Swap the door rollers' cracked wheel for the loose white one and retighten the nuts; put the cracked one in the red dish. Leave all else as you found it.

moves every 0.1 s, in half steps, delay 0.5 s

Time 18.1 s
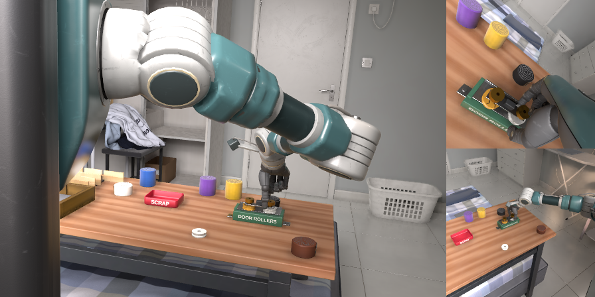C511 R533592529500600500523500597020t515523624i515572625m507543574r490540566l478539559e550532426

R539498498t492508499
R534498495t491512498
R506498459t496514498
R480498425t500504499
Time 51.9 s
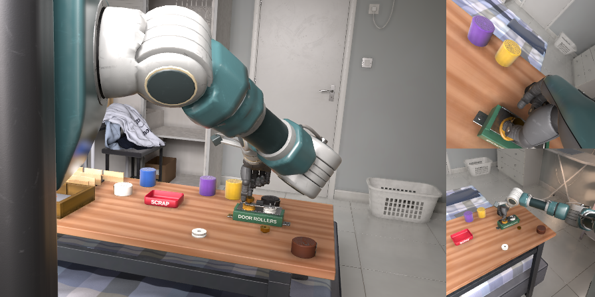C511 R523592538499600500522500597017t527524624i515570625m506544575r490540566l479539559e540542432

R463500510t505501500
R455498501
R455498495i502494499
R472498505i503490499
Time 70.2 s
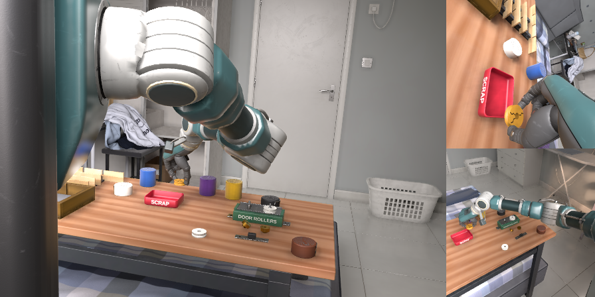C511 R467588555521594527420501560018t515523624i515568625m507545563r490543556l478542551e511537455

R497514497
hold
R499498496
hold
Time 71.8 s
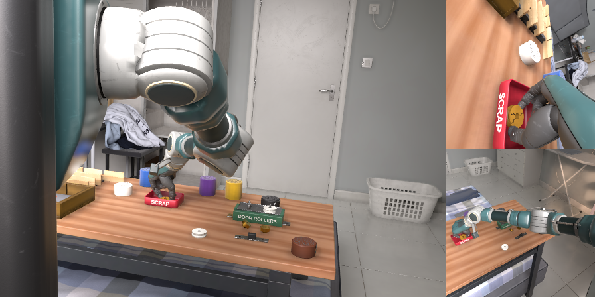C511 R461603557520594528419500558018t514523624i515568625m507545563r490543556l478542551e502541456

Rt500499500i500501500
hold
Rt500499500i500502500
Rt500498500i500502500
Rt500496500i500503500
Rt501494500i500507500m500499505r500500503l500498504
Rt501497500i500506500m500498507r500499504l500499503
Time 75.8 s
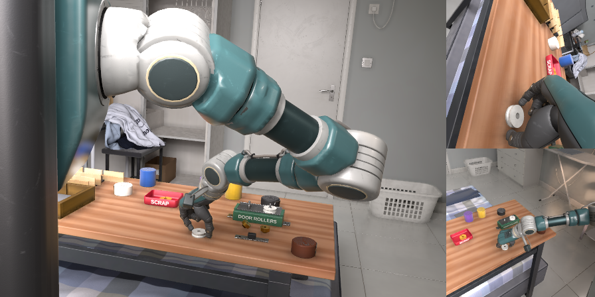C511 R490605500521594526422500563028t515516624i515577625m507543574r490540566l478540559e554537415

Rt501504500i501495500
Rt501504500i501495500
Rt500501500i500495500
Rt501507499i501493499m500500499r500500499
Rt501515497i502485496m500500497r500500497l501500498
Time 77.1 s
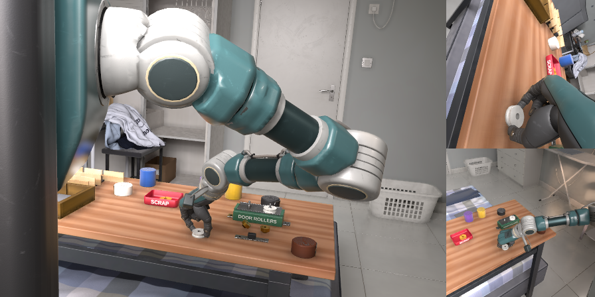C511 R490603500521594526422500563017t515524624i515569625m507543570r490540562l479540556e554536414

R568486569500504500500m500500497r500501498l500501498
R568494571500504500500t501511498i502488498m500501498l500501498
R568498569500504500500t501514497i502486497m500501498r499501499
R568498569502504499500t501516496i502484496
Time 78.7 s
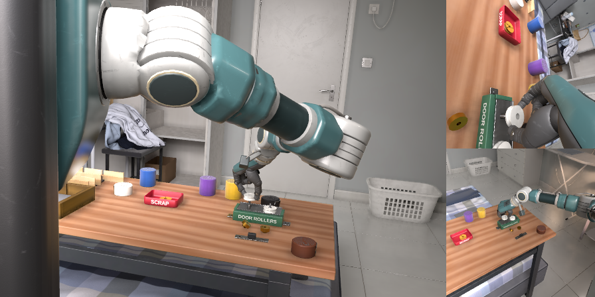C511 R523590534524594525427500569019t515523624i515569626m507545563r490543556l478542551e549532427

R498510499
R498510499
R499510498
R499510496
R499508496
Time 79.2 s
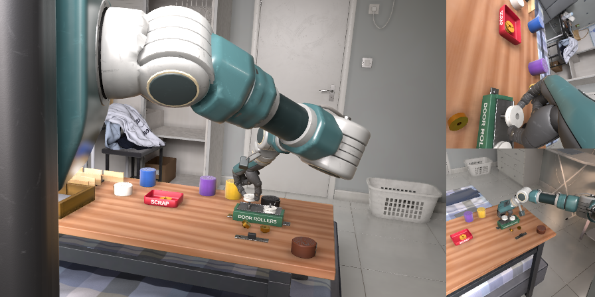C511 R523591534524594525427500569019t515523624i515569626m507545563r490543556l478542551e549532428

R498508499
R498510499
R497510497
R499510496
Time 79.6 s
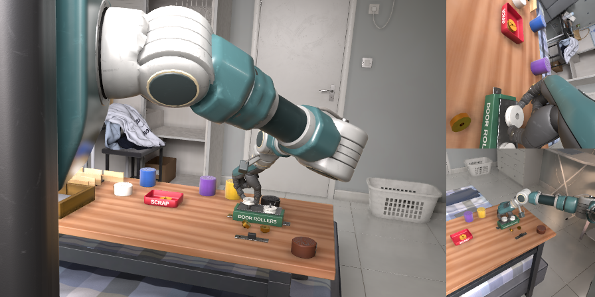C511 R523593534524594525427500569019t515523624i515569626m507545563r490543556l478542551e548533428

hold
R498500499
hold
hold
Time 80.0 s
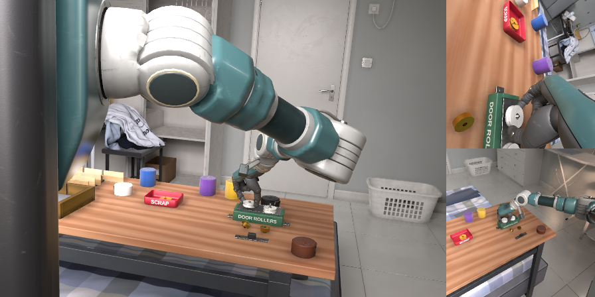C511 R523596534524594525427500569019t515523624i515569626m507545563r490543556l478542551e548534428

Rt500505499i501495499
Rt500501500i500499500
Rt500499500i500501500
Rt500498500i500502500
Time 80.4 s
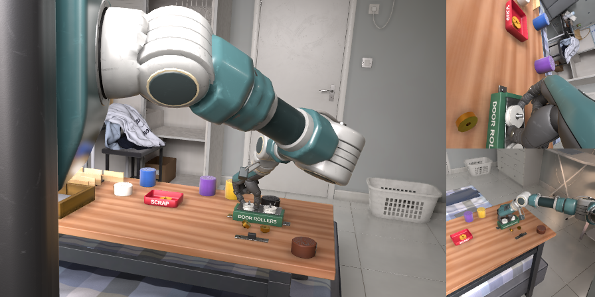C511 R523597534524594525427500569019t515523624i515569626m507545563r490543556l478542551e547535428

Rt500498500i500502500
Rt500497500i500503500
Rt500496500i500506500m500499504r500499504l501498502
Rt500498500i500506500m500499506l500499503
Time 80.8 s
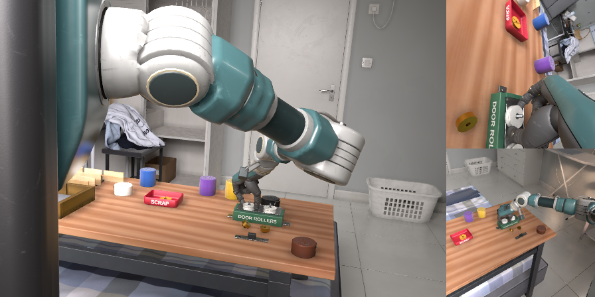C511 R523597534524594525427500569021t515522624i515570626m507545563r490543556l478542551e547535428

Ri500505500r500498507l501498506
Rm499500506l500500504
R498484499i500502499m499500506r500501503l500499502
R498460499i500501499r500500502l500500502
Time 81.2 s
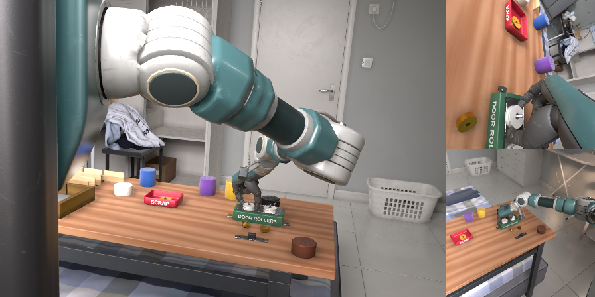C511 R523597534524594525427500569025t515519624i515573626m507545563r490543557l478542551e547535428

R499446490499508504500i500499500m500500503r500500502e518474491
R498450476498520509500i500498500r500499503
R498464461499530511500r500499501l500500501
R499478451499536513500r500499501
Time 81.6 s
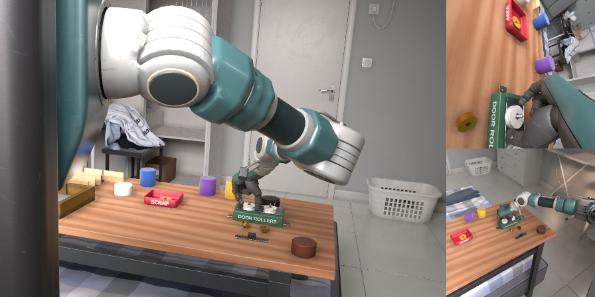C511 R523596534524594525427500569028t515518624i515578625m506544571r490541563l478540557e548534428

R500488444498538515500
R499494442498536515500l501499501
R499498442497536513500
R499498442497536513500
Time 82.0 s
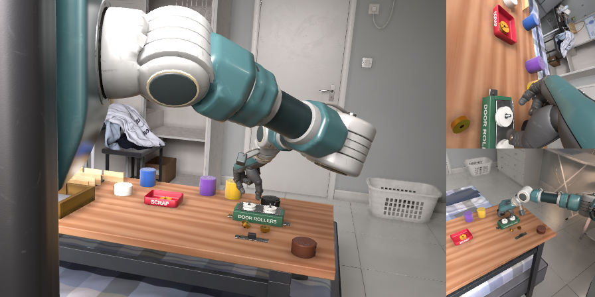C511 R523587530522595521436497577027t515518624i515577625m506544574r490541566l478540558e553529424

R499498440498538515500
R499498440498538515500
R499506442497536513500
R498516447497536513500
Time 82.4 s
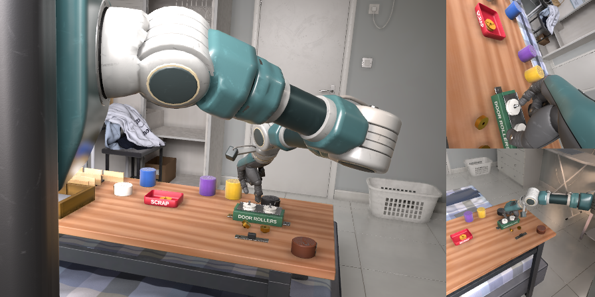C511 R524585518517597515460493591027t515518624i515576625m506544574r490540566l479539559e559525414

R499528455500536515500
R500538469499536513500
R501542481499532511500
R499536490498524509500
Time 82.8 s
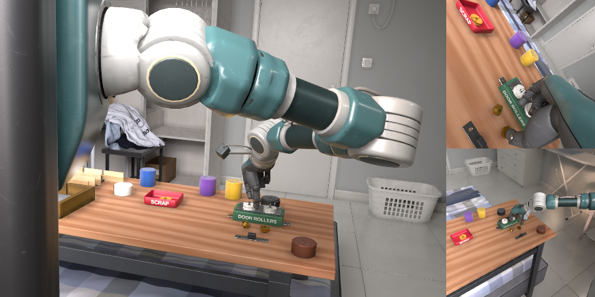C511 R524586506511599510486491599027t515518624i515576625m506544574r490540566l479539560e563521407

R498522494500514506500
R499508496499506502500
hold
R498498499
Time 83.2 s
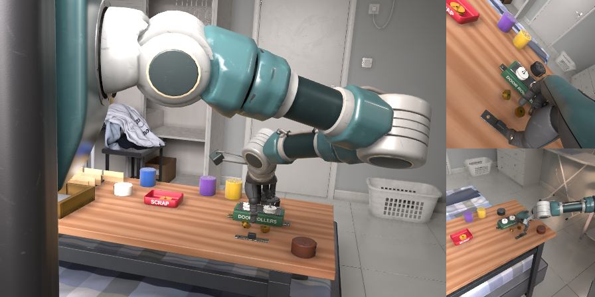C511 R524593499504600508512492599027t515518624i515576625m506544574r490540566l479539560e563522404

hold
R500508500t500505500i500495500
R502524499i500490500
R502536499500502500500t500505500i500494501
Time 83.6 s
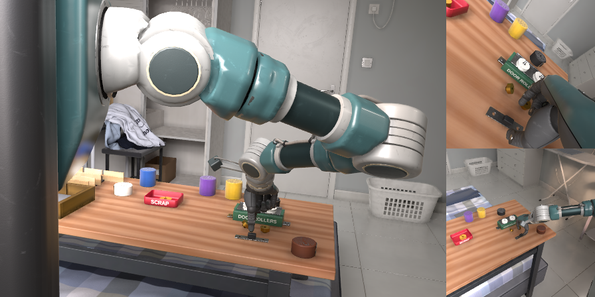C511 R524596499501600506519493598027t515518624i515576625m506544574r490540566l479539560e563525404

R501536498t500504500i500496500
R498526499t500504500i500497500
R498510499502500499500i500496499
Rt501509498i501490498m500500498r500501498l500501498
R499498498t500502500i500498500m500499500r500501500l500501500
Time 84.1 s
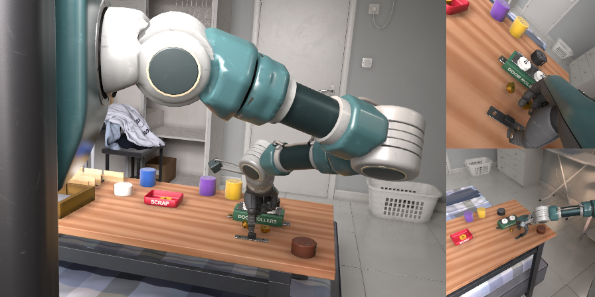C511 R524600499501600506518493598020t515522624i515570625m506544574r490540566l479539560e562527404

Rt501508498i501493499m500500499r500500499l500500499
Rt499501501i499501501m500500501r500500501l500499501
Rt500502501i500498501
Rt499501501i499499501l500500501
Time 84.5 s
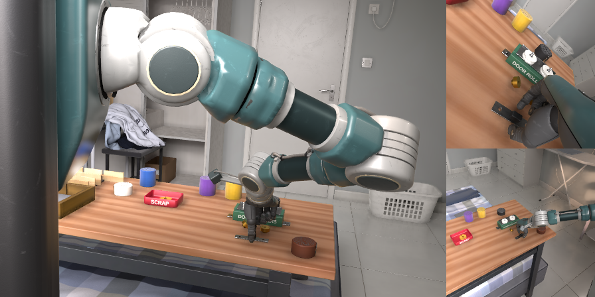C511 R524604499501600507519493598014t515526624i515567625m506544574r490540566l479539560e561529404

Rt500504500i500496500
Rt500505500i500495500
Rt500505500i501495500
Rt500502500
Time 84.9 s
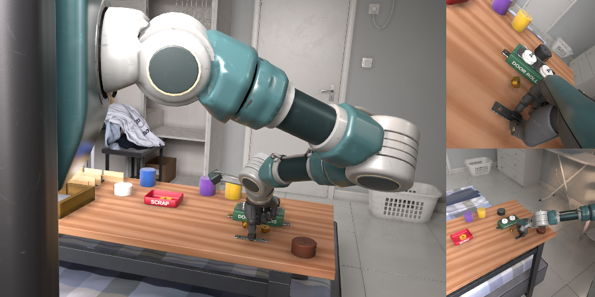C511 R524604499501600507519493598006t515532624i516562625m506543573r490540566l479539559e561529404

Rt501504498i501496498
Rt501508497i501492497m500500497r500500497l500500498
Rt501510496i501491496l501500497
R498486499t501510497m500500497
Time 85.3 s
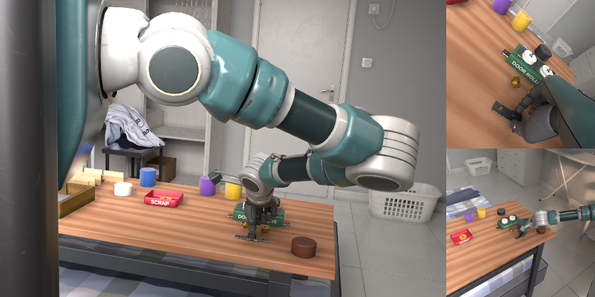C511 R524604499501600507519493598002t515535625i516559626m506543574r490540566l479539560e561529404

R498462499m500500497r500500497l501501497
R499436504m500500497
R502420516500502500500m500500497r500500497l500500498
R506424538500504500500m500500497r500500497l500500498
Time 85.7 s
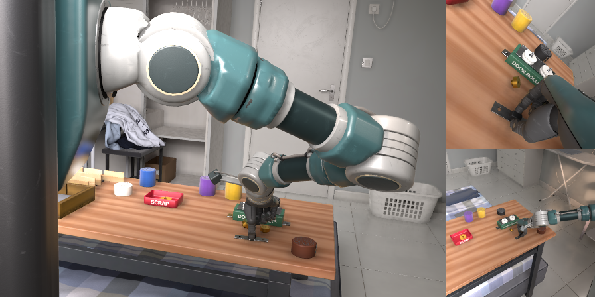C511 R524604499501600507519493598000t515535624i516557625m506544573r490540565l478539559e561529404

R510446563500506500500e487508537
R514472583m500500497r500501497l500501498e472532551
R516488593500504500500e462542560
R518498591500504500500m500500497l500501498
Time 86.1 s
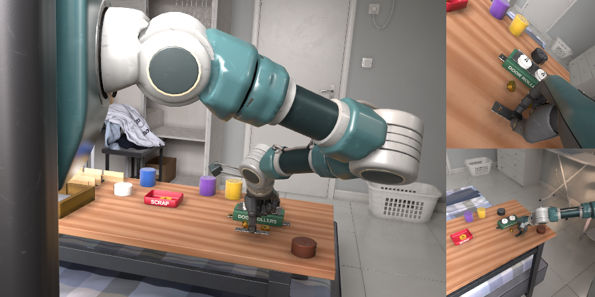C511 R525595500501600507519493598000t515536624i516557625m506544569r490540561l479540555e562524404

R516500585502504499500r499501498
R511506567502504499500
R508514546m500501499r499501499l500501499
R504516522
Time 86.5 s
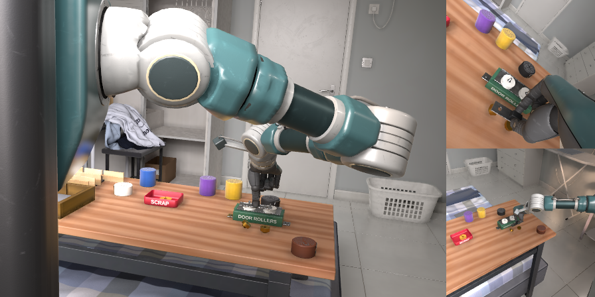C511 R527586514501600506522493597000t515536624i516557625m506544566r490541558l479540553e557529414

R502508506
hold
hold
hold
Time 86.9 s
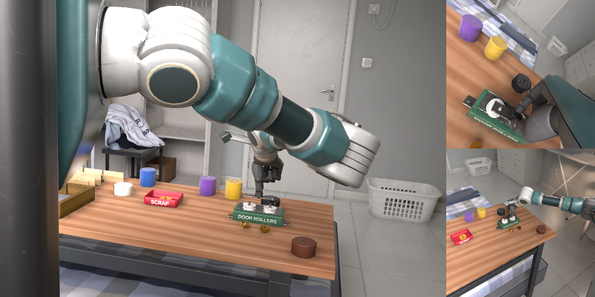C511 R530587531501600506525494597000t515536624i516557625m506544564r490542556l478541551e549535425

R499500496
R500500494
R500502494
R499502496
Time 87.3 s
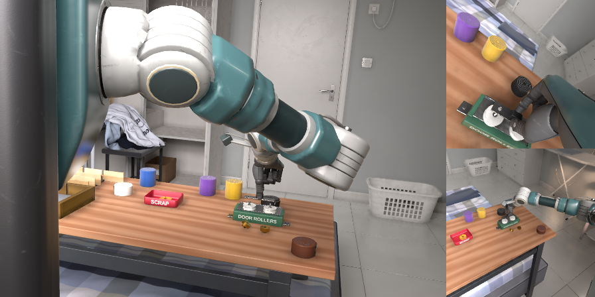C511 R531588533502600507525493597000t515536624i516557625m507545563r490542556l478542551e548536425

R499506496
R497506497
R497508497
R498508499
R499508498
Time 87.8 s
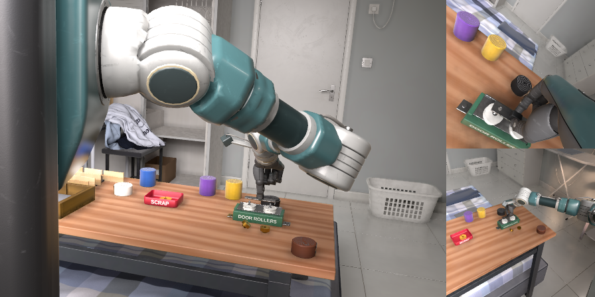C511 R531589532502600507525493597000t515536624i516557625m507545563r490542556l478542551e549536425

R499506498
R497506497
R497508497
R498506499
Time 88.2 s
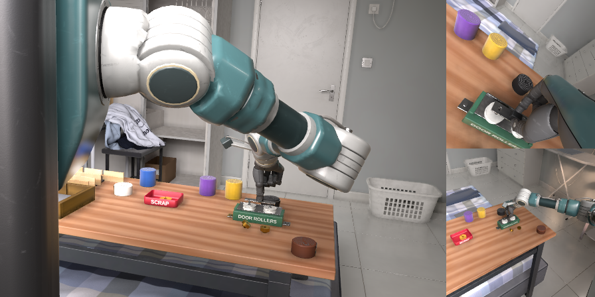C511 R531591532501600507525493597000t515536624i516557625m507545563r490542556l478542551e548537425

hold
hold
hold
Rt501505499i501496499
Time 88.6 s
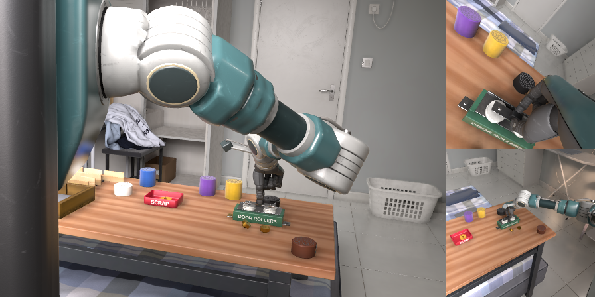C511 R531593532502600507525493597000t515536624i516557625m507545563r490542556l478542551e548537425

Rt500499500i500499500
Ri500501500
Rt500498500i500502500
Rt500498500i500502500
Rt500497500i499503500
Rt500492500i499509500m500498503r500500503l501498502
Rt500489500i499512500m500498505r500499504l500499503
Rm500499508r501497505l501498506
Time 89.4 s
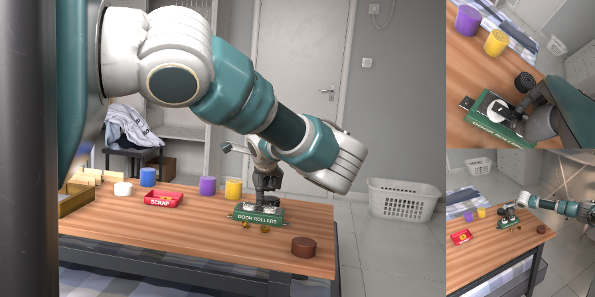C511 R531593532502600507525493597003t515534624i516558625m507545563r490542556l478542551e548538425

Rr500499506l500500504
Rm500501506l500500502
Rm500500502r500501503l500500502
R499486496m500500502r500500502
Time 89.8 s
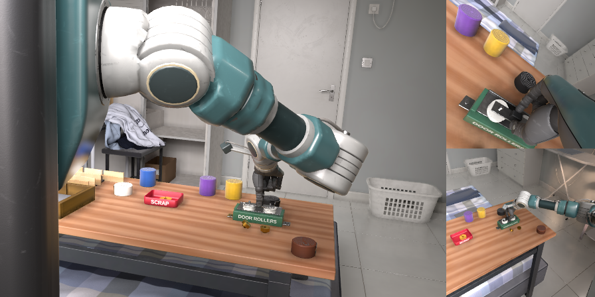C511 R531594532502600507525493597010t515529624i515564625m507544564r490542557l478541552e548538425

R498466494m500500501r500500502
R500454477498498501500l500500501
R503460448496498501500
R507476424494498502500l501500501
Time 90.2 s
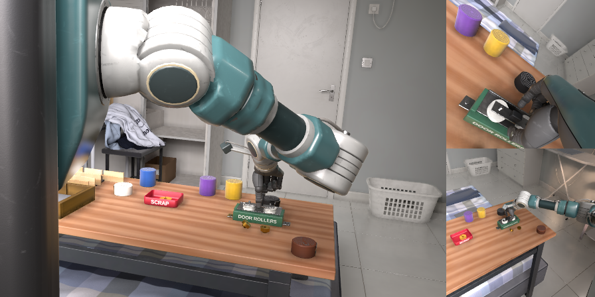C511 R531594532502600507525493597021t515522624i515572625m507544572r490540564l478540556e548538425

R508494413494498502500
R507520424494498500500
R503546450494498502500l500499501
R499558473e502504491
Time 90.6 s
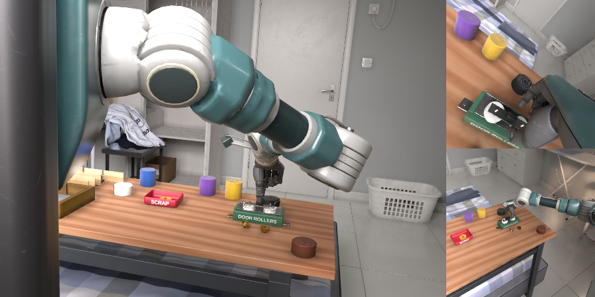C511 R531587529501600506524494597021t515521624i515572625m507543574r490540566l478540558e552533421

R499552488496500501500
R499532496
hold
hold
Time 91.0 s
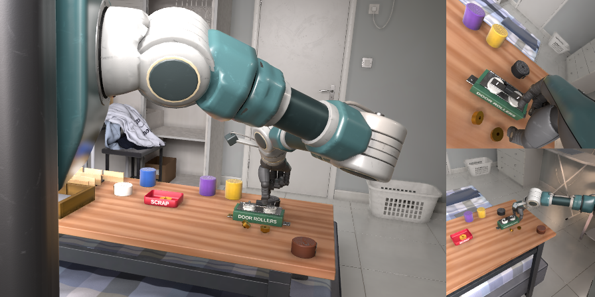C511 R533588513501600502524498597021t515521624i515572625m507543574r490540566l479540559e559528411

hold
R499514498
R500528500
R499534498
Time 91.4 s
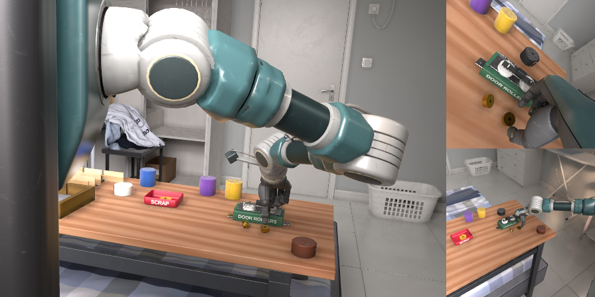C511 R533598511500600500523500597021t515521624i515572625m507543574r490540566l478539560e558530411

R499528498
R499516498
R498504499
hold
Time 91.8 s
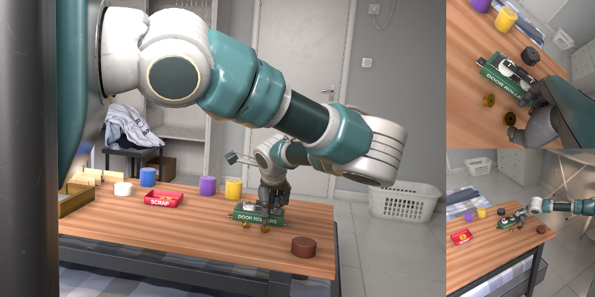C511 R534600511500600500523500597021t515521624i515572625m507543574r490540566l478539560e558531411

hold
Rt500505500i500495500
hold
Ri500495500
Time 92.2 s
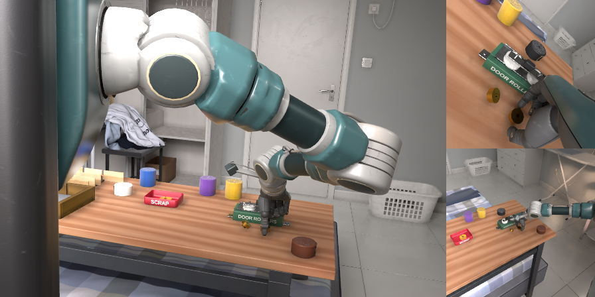C511 R534605511500600500523500597021t515521624i515572625m507543574r490540566l478539560e557533412

Rt500504500i500495500
Rt500503500i500495500
Rt500504500i500495500
Rt500501500i500498500
Rt500507498i501493498m500500499r500500498l501500499
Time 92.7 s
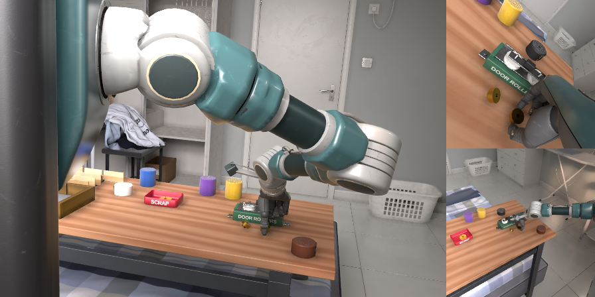C511 R534605511500600500523500597015t515526624i515568625m507543574r490540566l478539560e557533412

Rt501512497i502488496m500500497r500500497l501500497
Rt501514496i502486495
R497488497500496500500t501515496i502486496m500500497r500500497l501500497
R497468497500490500500m500500497r500500497l501500497
R498450501500482500500m500500497
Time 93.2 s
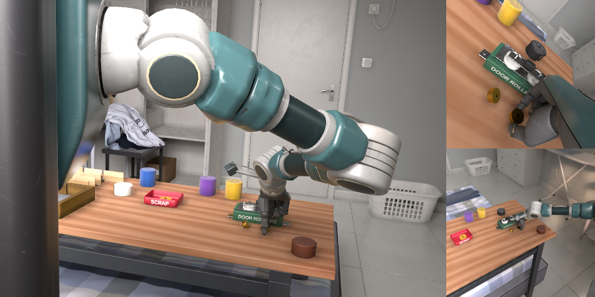C511 R534605511500600500523500597012t515527625i515565626m507543574r490540566l478539560e557533412

R501444502500472500500m500500497r500500497l500500498
R501444502500464500500m500500497l500500498
R500444506500462500500
R502448516500462500500m500500497r500501497l500501498
